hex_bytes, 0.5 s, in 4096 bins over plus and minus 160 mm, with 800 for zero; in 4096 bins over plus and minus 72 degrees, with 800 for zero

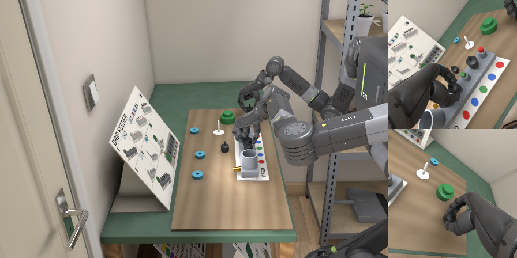R 191 785 1569, 0 100 0, -97 0 26, 23, tips 16 25 124, 24 62 126, 6 64 125, -10 43 56, -22 42 51. L 148 761 1263, 0 100 0, 89 0 -47, 27, tips 16 -24 125, 24 -66 125, 6 -68 125, -11 -43 56, -22 -42 51. Base. Camera 843, -3 49 87, 100 7 0

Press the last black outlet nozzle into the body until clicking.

CC47E05FF7FC801618EA38008008008008008008008008008008008008008008008166515967FD7FB8776CB8008A18008027388027FF74A80180481D84E80581D841800800800
